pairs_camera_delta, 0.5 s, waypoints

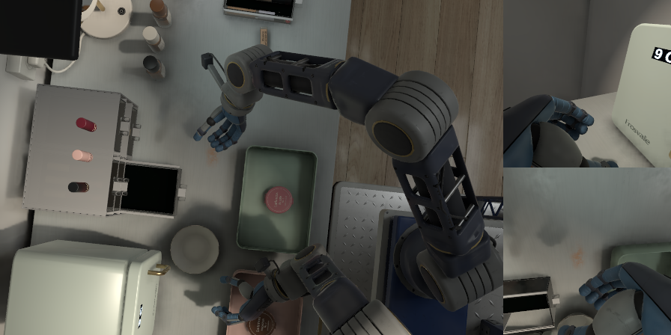R -92 -61 1172, -72 60 34, 48 9 87, 40, tips 12 13 105, 17 65 105, 4 66 106, -11 66 102. L -61 262 1176, -80 -16 58, 22 -97 4, 47, tips 13 -9 105, 17 -70 106, 3 -69 105, -10 -69 102. Camera 1317, 0 -4 -100

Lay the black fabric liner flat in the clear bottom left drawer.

done
